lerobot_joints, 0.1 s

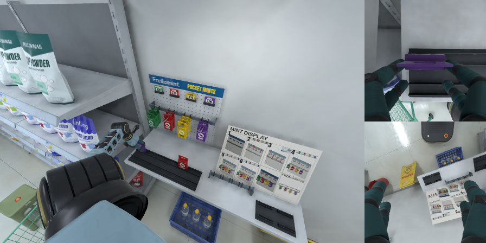R joints -14 146 46 101 -33 94 134, 375 -169 592, 0 0 -100, 0 100 0, 112, tips 19 -66 131, 19 66 131, -19 66 131, -19 -66 131. L joints -18 42 37 70 51 -66 67, 309 666 82, 29 11 -95, 34 -94 0, 56, tips 19 36 131, 19 -36 131, -19 -36 131, -19 36 132. Torso joints 853. Base. Head 45 40. Camera 112 62 763, 54 54 -64, 71 -71 0
{"right_j1.pos": -13.7, "right_j2.pos": 146.5, "right_j3.pos": 46.2, "right_j4.pos": 101.0, "right_j5.pos": -32.9, "right_j6.pos": 93.6, "right_j7.pos": 134.4, "right_grip.pos": 100, "right_thumb_x.pos": 18.6, "right_thumb_y.pos": -65.9, "right_thumb_z.pos": 131.1, "right_index_x.pos": 18.6, "right_index_y.pos": 65.7, "right_index_z.pos": 131.2, "right_middle_x.pos": -18.6, "right_middle_y.pos": 65.7, "right_middle_z.pos": 131.2, "right_ring_x.pos": -18.6, "right_ring_y.pos": -65.7, "right_ring_z.pos": 131.2, "left_j1.pos": -18.3, "left_j2.pos": 41.5, "left_j3.pos": 37.0, "left_j4.pos": 70.0, "left_j5.pos": 51.1, "left_j6.pos": -66.1, "left_j7.pos": 67.2, "left_grip.pos": 50, "left_thumb_x.pos": 18.5, "left_thumb_y.pos": 35.7, "left_thumb_z.pos": 131.2, "left_index_x.pos": 18.6, "left_index_y.pos": -36.5, "left_index_z.pos": 131.2, "left_middle_x.pos": -18.6, "left_middle_y.pos": -36.0, "left_middle_z.pos": 131.4, "left_ring_x.pos": -18.6, "left_ring_y.pos": 36.4, "left_ring_z.pos": 131.6, "t1.pos": 853.0, "forward.pos": 0.0, "left.pos": 0.0, "turn_left.pos": 0.0, "pan.pos": 45.0, "tilt.pos": 39.9}

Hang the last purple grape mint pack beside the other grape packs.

{"right_j1.pos": -13.7, "right_j2.pos": 146.5, "right_j3.pos": 46.2, "right_j4.pos": 101.0, "right_j5.pos": -32.9, "right_j6.pos": 93.6, "right_j7.pos": 134.4, "right_grip.pos": 100, "right_thumb_x.pos": 18.6, "right_thumb_y.pos": -65.8, "right_thumb_z.pos": 131.2, "right_index_x.pos": 18.6, "right_index_y.pos": 65.7, "right_index_z.pos": 131.2, "right_middle_x.pos": -18.6, "right_middle_y.pos": 65.7, "right_middle_z.pos": 131.2, "right_ring_x.pos": -18.6, "right_ring_y.pos": -65.7, "right_ring_z.pos": 131.2, "left_j1.pos": -18.3, "left_j2.pos": 41.5, "left_j3.pos": 37.0, "left_j4.pos": 70.0, "left_j5.pos": 51.1, "left_j6.pos": -66.1, "left_j7.pos": 67.3, "left_grip.pos": 45, "left_thumb_x.pos": 18.5, "left_thumb_y.pos": 30.8, "left_thumb_z.pos": 130.7, "left_index_x.pos": 18.6, "left_index_y.pos": -29.7, "left_index_z.pos": 130.2, "left_middle_x.pos": -18.6, "left_middle_y.pos": -29.4, "left_middle_z.pos": 130.4, "left_ring_x.pos": -18.6, "left_ring_y.pos": 29.8, "left_ring_z.pos": 130.6, "t1.pos": 853.0, "forward.pos": 0.0, "left.pos": 0.0, "turn_left.pos": 0.0, "pan.pos": 44.9, "tilt.pos": 40.0}
